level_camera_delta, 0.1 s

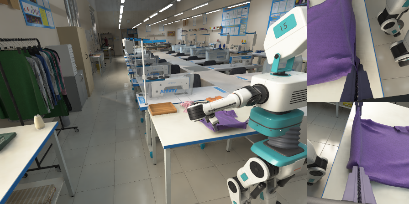R 740 695 1206, -75 66 -8, -19 -10 98, 3. L 452 700 1124, 39 88 27, 19 21 -96, 3. Base. Camera 743, -2 37 93, 100 5 0

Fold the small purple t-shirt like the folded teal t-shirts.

R499516503500500500502 L501514495503500501498
